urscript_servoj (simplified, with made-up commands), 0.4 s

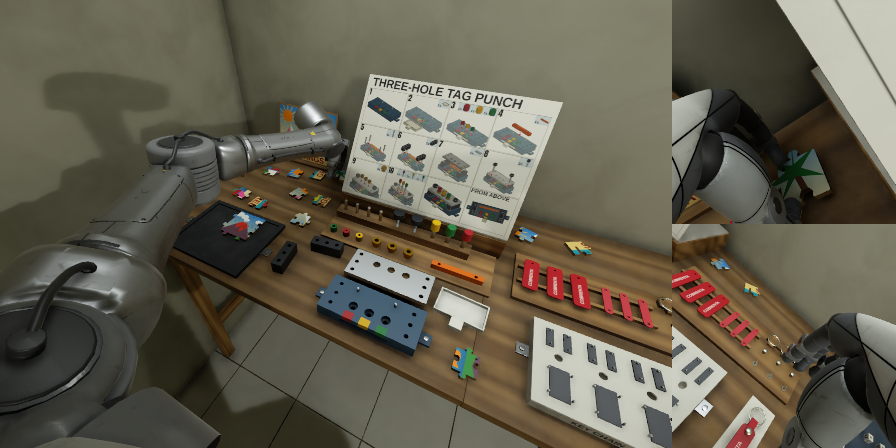R joints 49 116 -53 118 -79 42 -165, 479 -428 1049, 0 0 -100, 99 14 0, 104, tips 9 -10 133, 25 112 135, 7 113 135, -11 113 131. L joints 65 53 -68 64 64 -48 36, 844 412 873, 0 0 -100, -100 -6 0, 20, tips 15 -24 122, 18 -74 124, 7 -47 72, -11 -45 64. Torso joints 677. Base. Head 28 42. Camera 129 38 1383, 66 35 -67, 47 -88 0
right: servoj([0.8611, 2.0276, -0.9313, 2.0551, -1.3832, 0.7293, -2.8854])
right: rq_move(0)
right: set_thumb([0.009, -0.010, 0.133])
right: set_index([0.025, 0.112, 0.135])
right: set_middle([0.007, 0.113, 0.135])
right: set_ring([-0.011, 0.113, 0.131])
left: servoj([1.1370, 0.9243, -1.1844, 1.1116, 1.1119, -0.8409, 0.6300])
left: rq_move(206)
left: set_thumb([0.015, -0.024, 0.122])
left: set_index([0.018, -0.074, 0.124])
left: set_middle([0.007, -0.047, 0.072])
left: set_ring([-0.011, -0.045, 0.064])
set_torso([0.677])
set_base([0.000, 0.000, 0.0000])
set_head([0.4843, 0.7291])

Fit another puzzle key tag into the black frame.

left: servoj([1.1411, 0.9283, -1.1812, 1.1164, 1.1157, -0.8490, 0.6278])
left: rq_move(241)
left: set_thumb([0.016, -0.035, 0.119])
left: set_index([0.020, -0.063, 0.120])
left: set_middle([0.007, -0.049, 0.068])
left: set_ring([-0.011, -0.046, 0.061])
set_base([0.000, 0.000, -0.0001])
